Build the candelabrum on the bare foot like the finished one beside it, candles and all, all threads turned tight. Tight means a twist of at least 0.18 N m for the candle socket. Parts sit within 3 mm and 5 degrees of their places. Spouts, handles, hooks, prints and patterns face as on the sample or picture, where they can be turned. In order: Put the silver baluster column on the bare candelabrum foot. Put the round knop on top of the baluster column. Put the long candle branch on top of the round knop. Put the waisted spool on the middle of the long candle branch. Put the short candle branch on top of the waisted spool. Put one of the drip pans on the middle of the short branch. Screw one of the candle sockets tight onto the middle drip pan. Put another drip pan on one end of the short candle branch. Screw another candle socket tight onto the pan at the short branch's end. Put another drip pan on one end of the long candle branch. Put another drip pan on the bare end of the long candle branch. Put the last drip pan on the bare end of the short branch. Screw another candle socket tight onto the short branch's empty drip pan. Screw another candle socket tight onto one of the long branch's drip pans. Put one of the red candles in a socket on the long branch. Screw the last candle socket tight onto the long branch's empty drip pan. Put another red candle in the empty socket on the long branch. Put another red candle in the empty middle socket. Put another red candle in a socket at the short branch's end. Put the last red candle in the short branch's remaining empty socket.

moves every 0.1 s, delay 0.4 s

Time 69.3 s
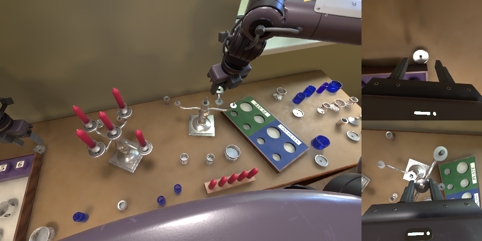C556 R526608354490597524590499543032e598529305 L351651327500600500600500508063e376549262

R501499499
hold
hold
R502499499
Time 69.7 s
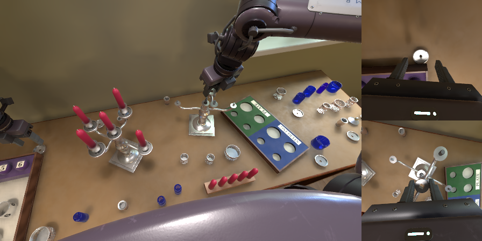C556 R523607353487597523588500548032e597529305 L351651327500600500600500508063e375549262

hold
hold
hold
R497505504 L500507495
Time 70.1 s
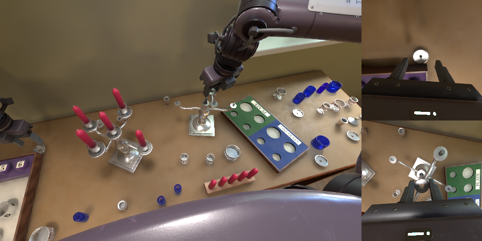C556 R523607353488597523588500548032e597529305 L351651327500600500600500508063e376549263

R494512509500501500500 L499516493
R494516508 L499523495
R497515504 L501524498
R500514501 L501519498
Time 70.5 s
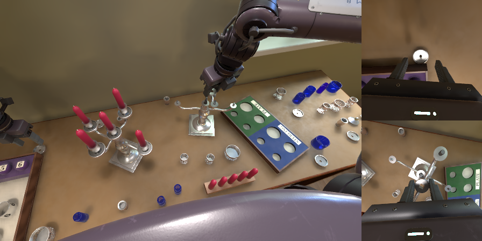C556 R523607353487597523588500548032e597529306 L351651327500600500600500508063e375550262

R501514499 L502512498
R501515498 L502505499
R501514498 L501501499
R501512499
